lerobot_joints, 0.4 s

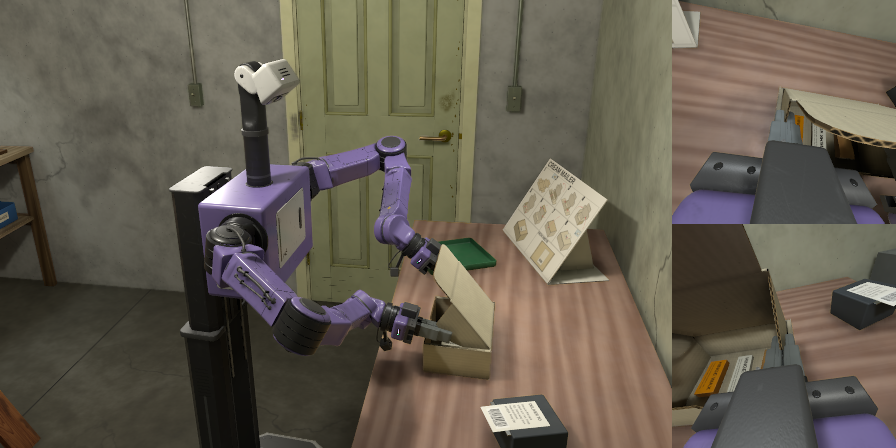R joints 80 42 66 123 -164 -99 140, 540 -107 923, 98 2 -21, 2 -100 1, 6. L joints 105 40 64 126 -120 -89 128, 535 106 963, 80 2 -60, 1 -100 -1, 2. Torso joints 736. Base. Camera 670 -1407 1736, -27 89 -38, 96 28 -3
{"right_j1.pos": 79.5, "right_j2.pos": 41.6, "right_j3.pos": 65.8, "right_j4.pos": 123.1, "right_j5.pos": -164.4, "right_j6.pos": -99.3, "right_j7.pos": 140.0, "right_grip.pos": 7, "left_j1.pos": 104.7, "left_j2.pos": 40.2, "left_j3.pos": 64.4, "left_j4.pos": 126.3, "left_j5.pos": -120.0, "left_j6.pos": -88.7, "left_j7.pos": 128.3, "left_grip.pos": 2, "t1.pos": 736.2, "forward.pos": 0.0, "left.pos": 0.0, "turn_left.pos": 0.0}

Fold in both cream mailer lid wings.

{"right_j1.pos": 80.9, "right_j2.pos": 41.3, "right_j3.pos": 64.3, "right_j4.pos": 123.0, "right_j5.pos": -163.9, "right_j6.pos": -99.4, "right_j7.pos": 141.0, "right_grip.pos": 0, "left_j1.pos": 104.6, "left_j2.pos": 40.4, "left_j3.pos": 64.3, "left_j4.pos": 126.5, "left_j5.pos": -120.1, "left_j6.pos": -88.3, "left_j7.pos": 128.0, "left_grip.pos": 0, "t1.pos": 736.1, "forward.pos": -0.1, "left.pos": 0.0, "turn_left.pos": 0.0}
